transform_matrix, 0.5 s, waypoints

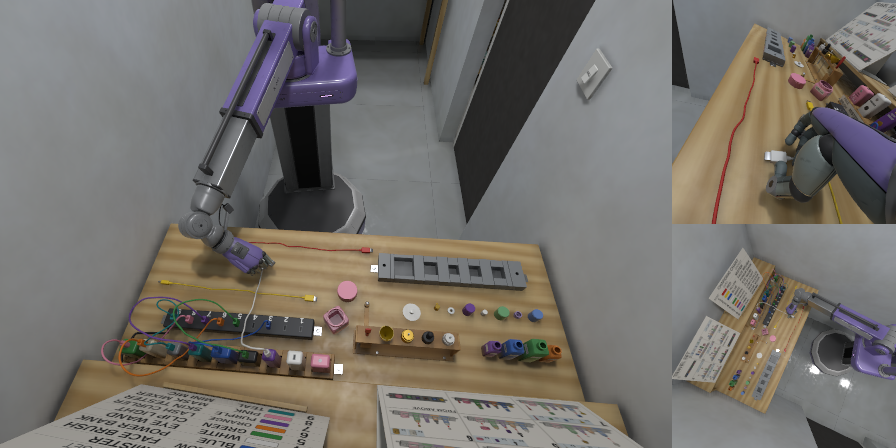R 645 -129 20, -18 12 -98, 55 83 0, 11, tips 17 27 104, 17 69 106, 6 36 87, -9 31 79, -18 32 71. Base. Camera 1110 69 891, -55 3 -83, 9 100 -2
matrix: -0.813 0.553 -0.182 0.645 0.539 0.833 0.124 -0.129 0.220 0.003 -0.976 0.020; gripper: 0.011; thumb: 0.017 0.027 0.104; index: 0.017 0.069 0.106; middle: 0.006 0.036 0.087; ring: -0.009 0.031 0.079; little: -0.018 0.032 0.071
base: 0.000 0.000 0.000

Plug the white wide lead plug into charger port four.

matrix: -0.920 0.340 -0.194 0.654 0.332 0.940 0.071 -0.125 0.207 0.001 -0.978 0.002; gripper: 0.012; thumb: 0.017 0.026 0.104; ring: -0.009 0.031 0.078
